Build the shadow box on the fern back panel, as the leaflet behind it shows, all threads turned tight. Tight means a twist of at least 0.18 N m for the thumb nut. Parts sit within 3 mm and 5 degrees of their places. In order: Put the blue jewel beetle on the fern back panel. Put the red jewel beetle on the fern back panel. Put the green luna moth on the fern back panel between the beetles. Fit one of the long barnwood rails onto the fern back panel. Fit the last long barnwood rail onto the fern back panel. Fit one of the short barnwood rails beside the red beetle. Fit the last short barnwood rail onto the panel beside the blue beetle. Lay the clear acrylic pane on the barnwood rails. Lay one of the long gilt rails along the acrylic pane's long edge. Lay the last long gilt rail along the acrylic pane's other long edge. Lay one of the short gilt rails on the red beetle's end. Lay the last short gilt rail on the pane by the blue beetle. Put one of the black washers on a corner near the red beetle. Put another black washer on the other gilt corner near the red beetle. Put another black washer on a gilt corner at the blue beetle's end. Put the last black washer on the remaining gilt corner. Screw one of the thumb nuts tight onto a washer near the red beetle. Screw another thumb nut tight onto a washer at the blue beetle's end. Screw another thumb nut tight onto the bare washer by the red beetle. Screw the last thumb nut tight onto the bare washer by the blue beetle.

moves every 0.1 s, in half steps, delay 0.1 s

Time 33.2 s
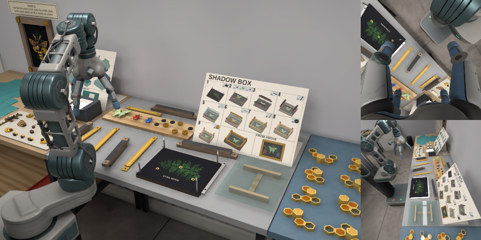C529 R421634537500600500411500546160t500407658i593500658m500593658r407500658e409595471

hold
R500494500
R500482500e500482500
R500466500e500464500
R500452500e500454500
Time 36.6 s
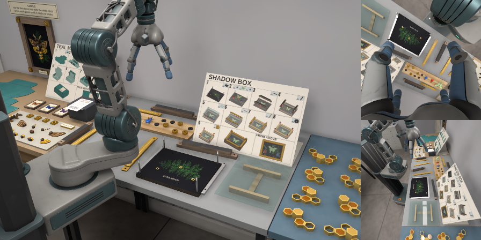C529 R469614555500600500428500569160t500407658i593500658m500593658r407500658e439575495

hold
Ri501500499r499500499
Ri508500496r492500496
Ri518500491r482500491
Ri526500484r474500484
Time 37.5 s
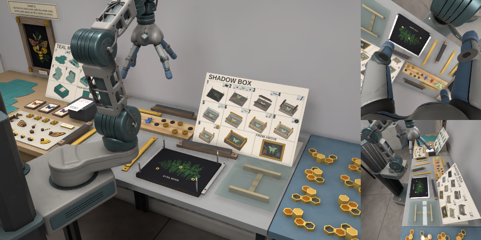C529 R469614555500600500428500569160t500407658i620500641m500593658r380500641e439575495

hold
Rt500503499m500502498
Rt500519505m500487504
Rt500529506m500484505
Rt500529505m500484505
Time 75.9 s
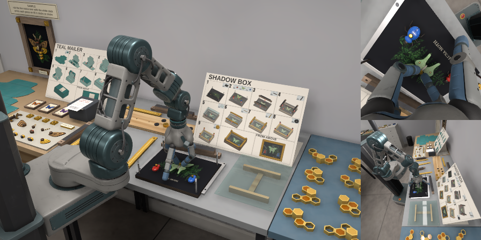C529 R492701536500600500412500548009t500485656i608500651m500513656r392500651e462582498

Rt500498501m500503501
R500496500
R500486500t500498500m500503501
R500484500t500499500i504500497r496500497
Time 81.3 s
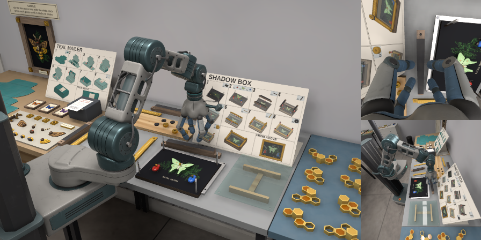C529 R508690566500600500406500465052t500467657i532500657m500539657r468500657e471588516

R497548501
R499542502i501500500r499500500
R499532502
R500524500
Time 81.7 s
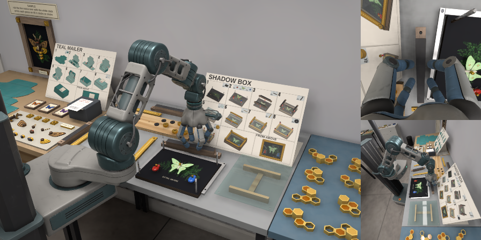C529 R507700566500600500406500465050t500465657i535500658m500535657r465500658e473592519

R500516500
R500506500
hold
hold
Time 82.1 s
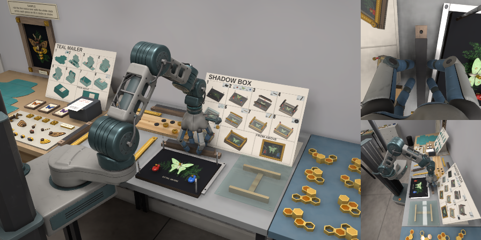C529 R507703566500600500406500465050t500465657i535500657m500535657r465500657e474593521

Rt500505500i495500500m500495500r505500500
R500502500
Rt500505500i495500500r505500500
Rt500505500i495500500m500495500r505500500
Rt500505500i495500500m500495500r505500500
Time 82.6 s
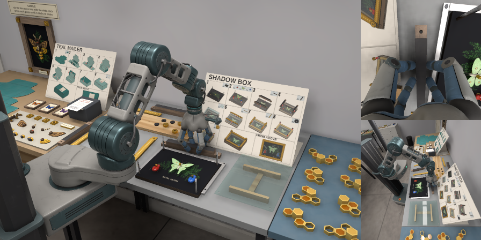C529 R507703566500600500406500465041t500470658i530500657m500530657r470500657e474593521

Rt500501500i499500500m500498500r505500500
Rt500503498i495500498m500495498r505500498
Rt500509496i486500494m500486494r513500494
R500496500t500515494i478500490m500478490r520500490
R500488500t500514493i477500489m500478489r521500489
R500466500t500513494
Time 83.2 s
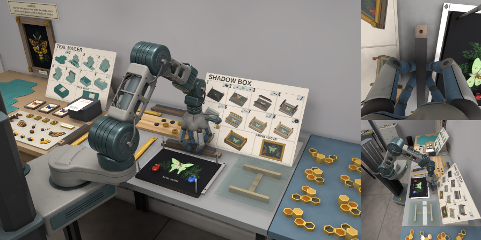C529 R507703566500600500406500465034t500474657i527500657m500527657r474500657e474593521

R501442498r520500490
R500410494500502500500
R497392481
R494412446500506500500
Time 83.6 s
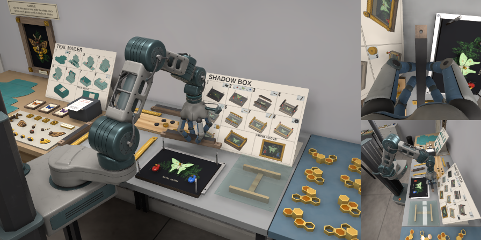C529 R507688565501600500406501466033t500474656i527500657m500527657r474500656e471588516

R493450415499510502500
R493488422499510502500
R494512450499506502500
R498516480
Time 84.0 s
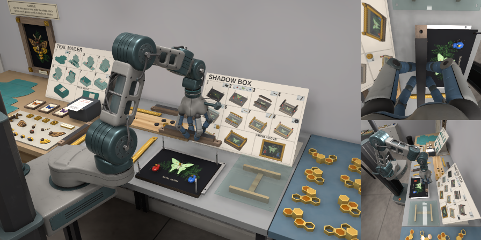C529 R506681550500600500404500472033t500474656i527500657m500527657r474500656e465581502

hold
hold
hold
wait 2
R500512500
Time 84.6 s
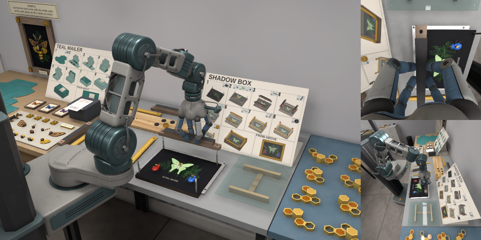C529 R506681549500600500404500472033t500474656i527500657m500527657r474500656e465581502

R500522500e506510502
R500522500e504512500
R500516500
hold
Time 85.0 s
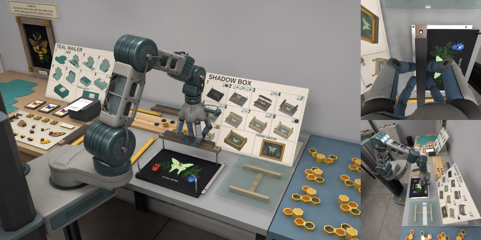C529 R506685549500600500404500472033t500474656i527500657m500527657r474500656e466583502

hold
hold
R498516499
R500532500
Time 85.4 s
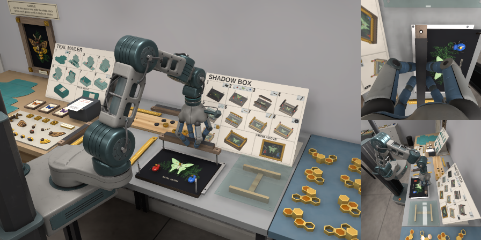C529 R506686549500600500404500472033t500474656i527500657m500527657r474500656e466583503

R502540501
R502540501
R500536500
R500530500
